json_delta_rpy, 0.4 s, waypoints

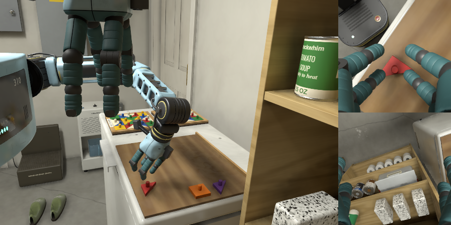R 406 -268 398, 0 0 -100, 0 100 0, 112, tips 19 -66 131, 19 66 131, -19 66 131, -19 -66 131. L 429 73 75, -34 25 -91, 59 81 0, 23, tips 19 20 131, 19 -20 131, -19 -20 131, -19 20 131. Base. Camera 474 -575 473, 4 95 -32, 100 -3 2

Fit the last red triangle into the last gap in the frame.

{"right": {"position": {"x": 0.0, "y": -0.1, "z": 0.0}, "rotation": {"roll": 0.0, "pitch": -0.1, "yaw": 0.0}}, "left": {"position": {"x": -0.3, "y": 1.5, "z": -31.4}, "rotation": {"roll": -0.1, "pitch": 0.0, "yaw": -0.1}, "thumb": {"thumb_x": 0.0, "thumb_y": 0.0, "thumb_z": 0.2}, "index": {"index_x": 0.0, "index_y": -0.2, "index_z": 0.2}, "middle": {"middle_x": 0.0, "middle_y": -0.4, "middle_z": -0.1}, "ring": {"ring_x": 0.0, "ring_y": -0.5, "ring_z": 0.2}}, "base": {"forward": -0.1, "left": 0.2, "turn_left": 0.0}}
